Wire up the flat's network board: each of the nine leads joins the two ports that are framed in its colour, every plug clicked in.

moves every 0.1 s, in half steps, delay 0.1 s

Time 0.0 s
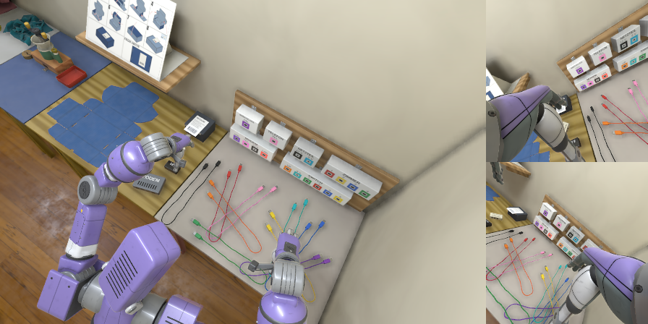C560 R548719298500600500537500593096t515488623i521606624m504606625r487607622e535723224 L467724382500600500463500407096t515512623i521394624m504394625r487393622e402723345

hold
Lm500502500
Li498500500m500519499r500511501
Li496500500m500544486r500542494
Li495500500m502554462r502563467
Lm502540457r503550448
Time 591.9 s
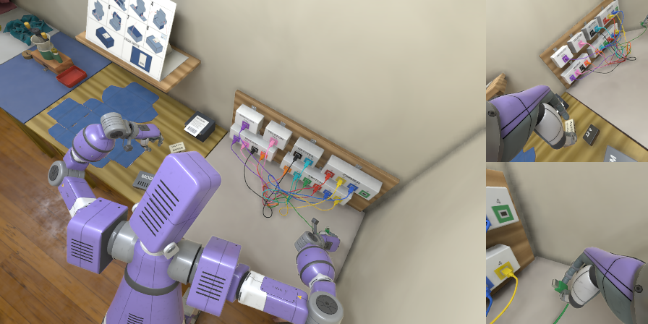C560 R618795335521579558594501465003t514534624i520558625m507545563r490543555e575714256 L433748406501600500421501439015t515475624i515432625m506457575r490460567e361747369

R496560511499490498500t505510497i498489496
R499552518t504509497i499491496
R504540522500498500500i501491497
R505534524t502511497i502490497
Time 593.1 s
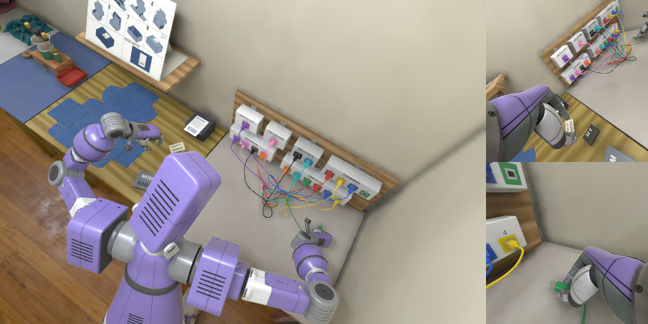C560 R619810344519579558595500469004t517532624i516559624m507545563r490543555e579728264 L433748406501600500421501439015t515475624i515432625m506457575r490460567e361747369

hold
Rt500505499i501495499
Rt501500500i500500501
Rt500499500i500501500
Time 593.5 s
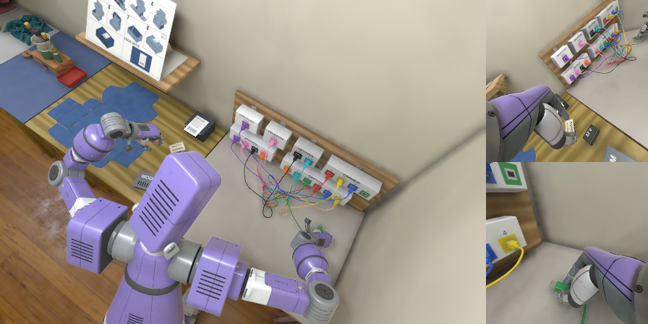C560 R619809344519579559595500469006t517532624i516560625m507545563r490543555e579728264 L433748406501600500421501439015t515475624i515432625m506457575r490460567e361747369

Rt500498500i500501499
hold
hold
hold
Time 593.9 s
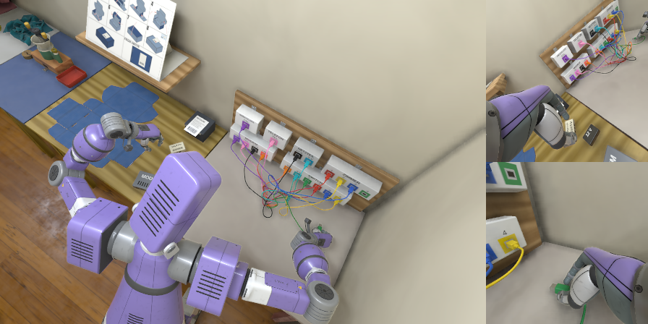C560 R619809344519579559595500469008t517530624i516561624m507545563r490543555e579728264 L433748406501600500421501439015t515475624i515432625m506457575r490460567e361747369

hold
R500502500
R500506497
R500508497
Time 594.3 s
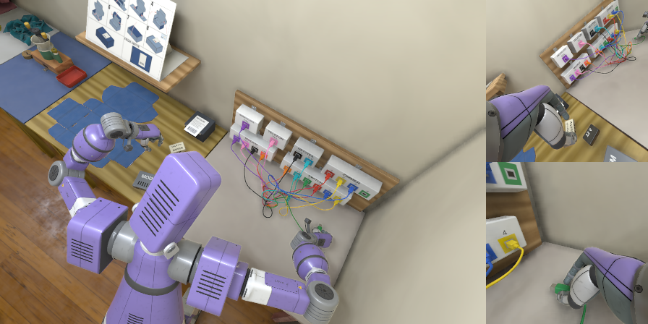C560 R619810344519579559595500469008t517530624i516561624m507545563r490543555e579729264 L433748406501600500421501439015t515475624i515432625m506457575r490460567e361747369

R500508497
R499506498
hold
hold
